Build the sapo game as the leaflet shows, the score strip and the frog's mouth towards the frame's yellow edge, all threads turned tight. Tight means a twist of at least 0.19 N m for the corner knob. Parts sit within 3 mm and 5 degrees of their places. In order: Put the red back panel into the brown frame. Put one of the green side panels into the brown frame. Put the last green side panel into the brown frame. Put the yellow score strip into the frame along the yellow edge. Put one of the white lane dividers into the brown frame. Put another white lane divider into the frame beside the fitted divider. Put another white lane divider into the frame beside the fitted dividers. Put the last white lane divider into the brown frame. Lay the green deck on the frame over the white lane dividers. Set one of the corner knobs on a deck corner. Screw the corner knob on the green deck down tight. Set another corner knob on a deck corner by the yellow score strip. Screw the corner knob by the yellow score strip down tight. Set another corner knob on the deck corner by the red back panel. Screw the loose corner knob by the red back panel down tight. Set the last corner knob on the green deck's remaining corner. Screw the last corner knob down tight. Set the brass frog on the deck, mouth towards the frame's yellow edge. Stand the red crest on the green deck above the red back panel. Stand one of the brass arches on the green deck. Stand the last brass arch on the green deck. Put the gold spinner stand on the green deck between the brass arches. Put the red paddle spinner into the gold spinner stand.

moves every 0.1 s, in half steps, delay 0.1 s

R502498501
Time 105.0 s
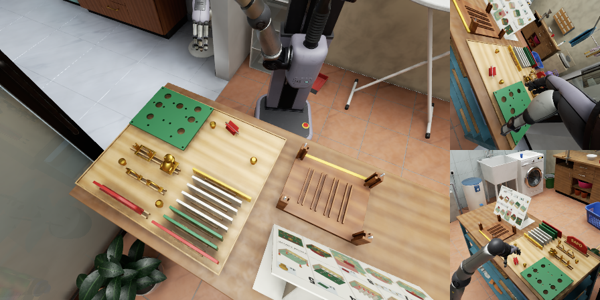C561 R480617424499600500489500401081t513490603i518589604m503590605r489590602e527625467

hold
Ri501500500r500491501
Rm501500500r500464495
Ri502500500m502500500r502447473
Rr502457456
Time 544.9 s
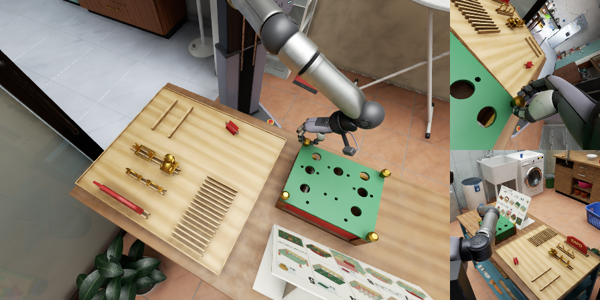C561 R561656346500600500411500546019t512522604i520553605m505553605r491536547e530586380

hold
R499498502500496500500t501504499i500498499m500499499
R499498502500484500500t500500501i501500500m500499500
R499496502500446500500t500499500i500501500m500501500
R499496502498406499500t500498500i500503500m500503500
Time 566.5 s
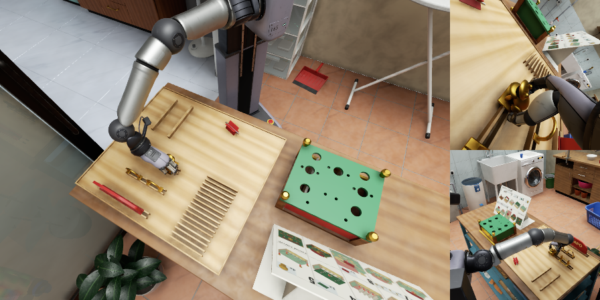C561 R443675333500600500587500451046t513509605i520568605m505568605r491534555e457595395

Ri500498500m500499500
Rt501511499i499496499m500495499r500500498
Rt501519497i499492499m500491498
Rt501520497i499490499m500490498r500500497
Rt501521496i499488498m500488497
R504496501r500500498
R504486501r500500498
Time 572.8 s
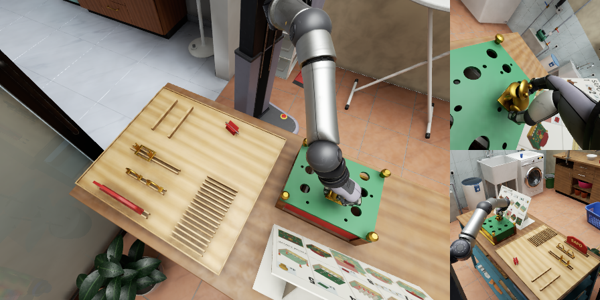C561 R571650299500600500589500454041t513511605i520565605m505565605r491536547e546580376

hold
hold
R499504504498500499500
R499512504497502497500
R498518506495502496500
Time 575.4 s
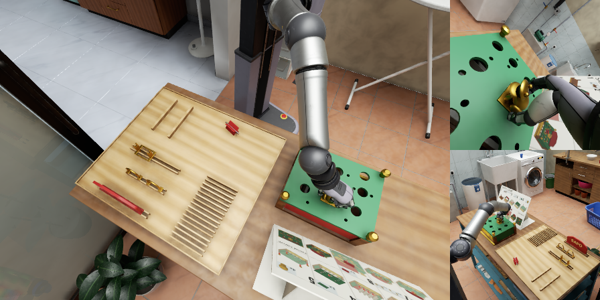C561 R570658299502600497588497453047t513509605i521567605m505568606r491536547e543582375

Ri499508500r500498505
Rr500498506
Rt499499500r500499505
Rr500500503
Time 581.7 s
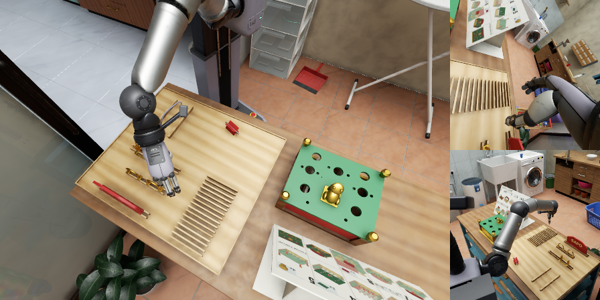C561 R462628304500600498528499404061t512503605i520576605m505575606r491534555e479561392

R458512503500518500500t500509500i500491500m500490500
R425524505500532500500t500511500i500489500m500488500
R401534507500542500500t500510500i500489500m500488500
R386538507500548500500t500510500i500488500m500488500
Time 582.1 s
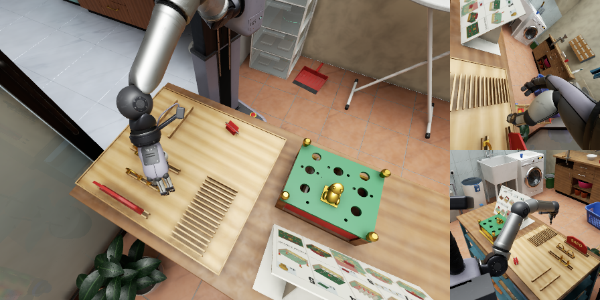C561 R457630304500600499521499402046t512509605i520568606m505567606r491534555e478562392

R377542508502550501500t500510500i500495500m500494500
R375542507502552501500t500509500i500494500m500495500
R375542507502552501500t500502499i500496499m500496499
R372542508500554500500t501508498i499492499m500494498r500500499
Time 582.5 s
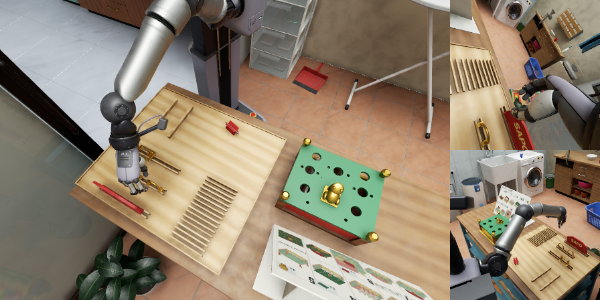C561 R439636305500600500495500400025t512520605i520559606m505557606r491534555e473567389

R372542508500554500500t500503499i500498499m500498499r500500501
R374544509500552500500t501509498i500497499m500497499r500500499
R383546508500548500500t500498501i501502501m500503501r500500501
R410550506500538500500
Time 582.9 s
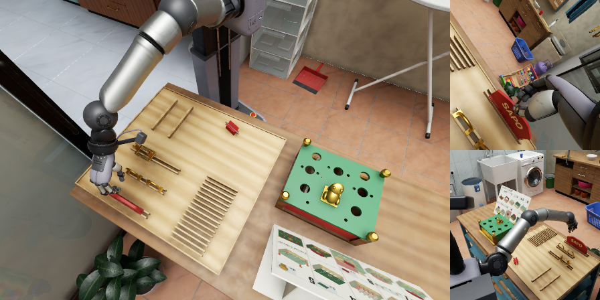C561 R419643306500600500467500406015t513526603i520553604m505553604r491534555e468577385

R442552505499526502500i500502501
R471540504
hold
hold
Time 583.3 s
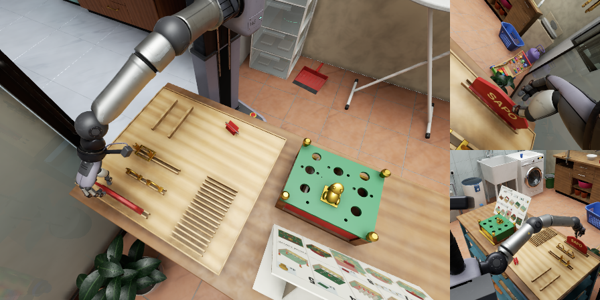C561 R407651306500600500451501413019t513524604i520555606m505556605r491534556e463587383

hold
hold
R504516500
R508532497
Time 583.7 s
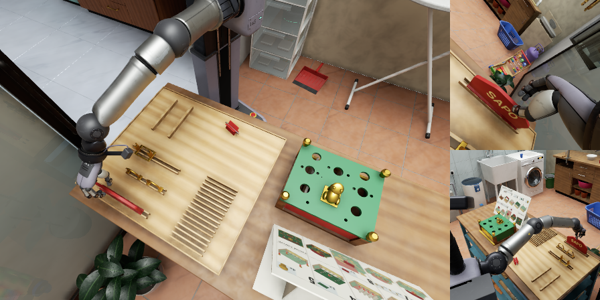C561 R407652306500600500451500413020t513523604i520555606m505556605r491534556e463588382

R508544497
R507544498
R504532500
hold
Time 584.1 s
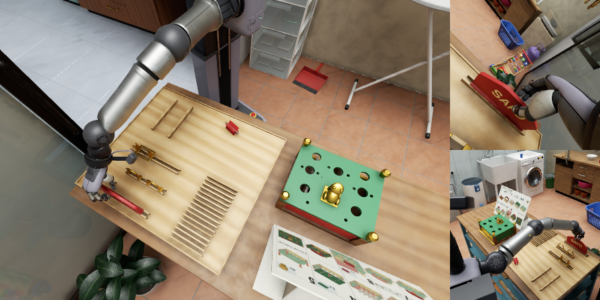C561 R407659305500600500451500413020t513523604i520555606m505556605r491534556e462591382

hold
hold
hold
Rt500505500i500495500m500496500
Ri500494500m500495500
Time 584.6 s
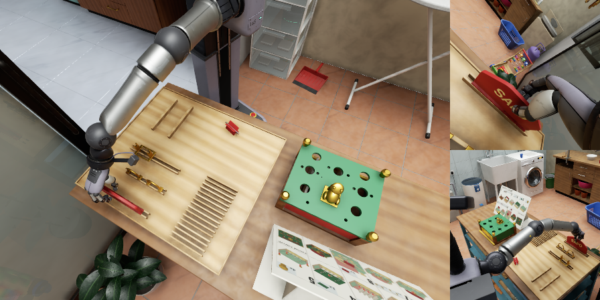C561 R407661305500600500451500413020t513524605i520555606m505556605r491534556e462593382

Rt500505500i500494500m500495500
Rt500505500i500494500m500495500
Rt500504500i500494500m500495500
Rt500505500i500493500m500495500
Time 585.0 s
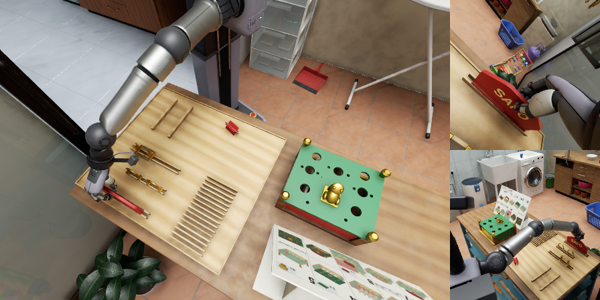C561 R407661305500600500451500413007t513529605i520548606m505549605r491534556e462593382

Rt499500500i500499499
Rt500508497i499495498m500498498r500500499
Rt501515494i498493497m499496497r500500497
Rt502520492i498490496m499494496
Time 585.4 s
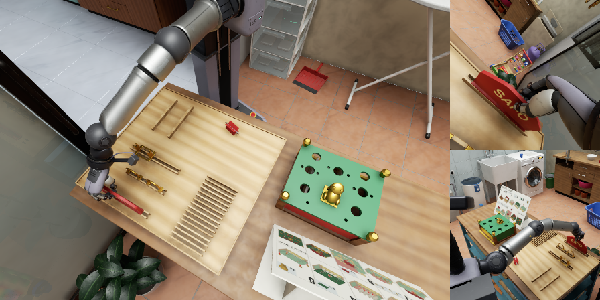C561 R407661305500600500451500413005t513530605i520546606m505547605r491534555e462593382

Rt502518493m499493496
Rr500500498
R503492503m500493497r500500498
R503474503i496490496r500500498
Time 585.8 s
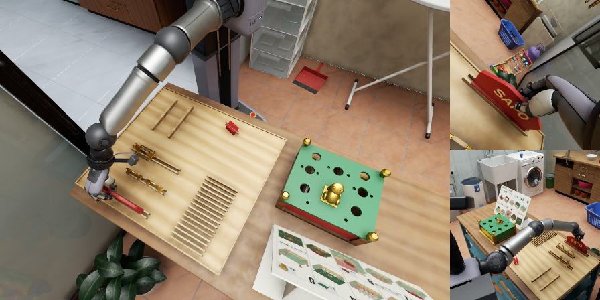C561 R407661305500600500451500413003t513531604i521546606m505547605r491534552e462593382

R507452503
R528430500500498500500r500501498e533458498
R554416499
R589422496
